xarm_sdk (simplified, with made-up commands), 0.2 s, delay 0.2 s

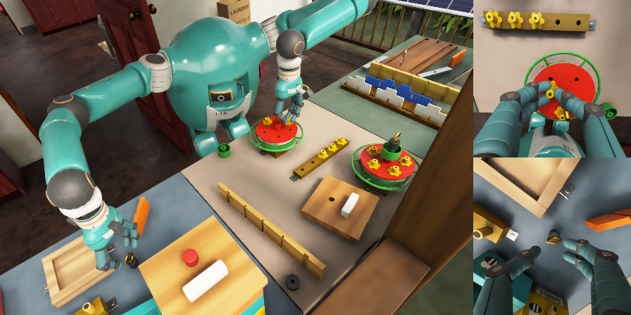R 584 -489 72, 3 0 -100, -76 65 -2, 34, tips 0 -26 145, 12 25 146, -12 25 146. L 417 78 119, 0 1 -100, 16 -99 -1, 3, tips 0 10 145, 12 -9 146, -12 -10 146. Base. Camera 996 -331 654, -67 25 -70, 44 89 -10
right.set_servo_cartesian([584.3, -489.4, 71.7, -178.8, 1.1, -130.2])
right.set_gripper_position(229)
right.move_thumb(0.0, -26.1, 145.5)
right.move_index(11.5, 25.1, 146.3)
right.move_middle(-11.5, 24.9, 146.4)
left.set_servo_cartesian([416.8, 78.2, 119.4, -179.6, 0.2, 9.4])
left.set_gripper_position(17)
left.move_thumb(0.0, 9.9, 145.3)
left.move_index(11.5, -9.4, 146.2)
left.move_middle(-11.5, -10.0, 146.4)
base.move(0.0, 0.0, 0.0)

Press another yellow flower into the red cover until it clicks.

right.set_servo_cartesian([584.6, -489.3, 71.5, -178.9, 1.1, -130.2])
right.set_gripper_position(231)
right.move_thumb(0.0, -26.1, 145.6)
right.move_index(11.5, 25.4, 146.4)
right.move_middle(-11.5, 25.2, 146.4)
left.set_servo_cartesian([426.5, 79.5, 103.6, -179.6, 0.2, 5.9])
left.set_gripper_position(0)
left.move_thumb(0.0, 1.9, 141.9)
left.move_index(11.5, -4.1, 144.2)
left.move_middle(-11.5, -3.7, 144.3)
